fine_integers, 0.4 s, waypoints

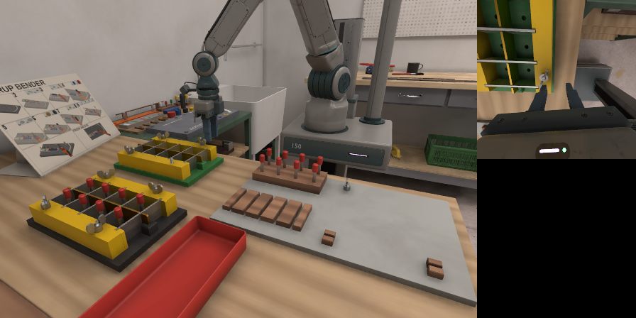R 335 -308 88, -1 0 -100, -99 -11 1, 37. Base. Camera 1043 168 371, -81 -43 -40, -46 89 -3
33547,-30767,8774,23419,-20880,-69,3734,0,0,0

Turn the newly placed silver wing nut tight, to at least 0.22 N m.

35093,-34838,8782,25053,-18856,-65,3774,1,0,12
